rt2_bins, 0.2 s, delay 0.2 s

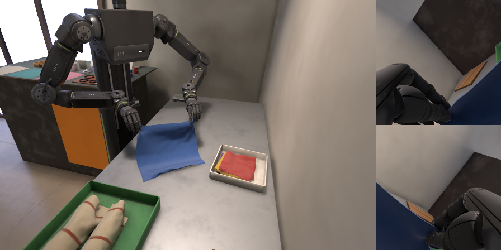R 374 -157 942, 64 -7 -77, 74 -20 64, 0, tips 14 36 104, 19 44 106, 4 39 105, -11 38 102, -23 40 92. L 482 55 949, 51 -39 -77, -62 46 -64, 0, tips 12 -36 105, 18 -43 106, 2 -39 106, -11 -38 102, -23 -39 92. Base. Camera 1059 -568 1383, -61 63 -48, 71 70 3

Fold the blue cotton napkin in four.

0 113 135 117 128 129 128 255 128 128 128 128 128 128 128 128 128 128 128 128 128 128 128 113 135 118 128 128 128 255 128 128 128 128 128 128 128 128 128 128 128 128 128 128 128 128 128 128
